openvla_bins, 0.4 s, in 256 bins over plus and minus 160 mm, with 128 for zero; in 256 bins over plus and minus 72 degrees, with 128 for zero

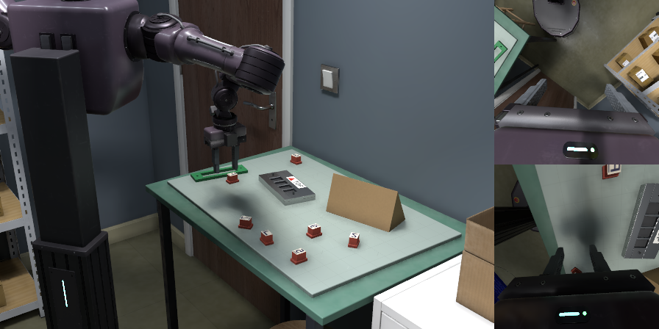R -61 6 1719, 1 92 39, 88 -19 43, 48. L -568 -368 1936, 2 93 38, -95 -10 29, 110. Base. Camera 797, -2 -92 -38

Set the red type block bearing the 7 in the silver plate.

157 176 80 129 177 147 110 128 128 127 128 128 128 255 128 128 128
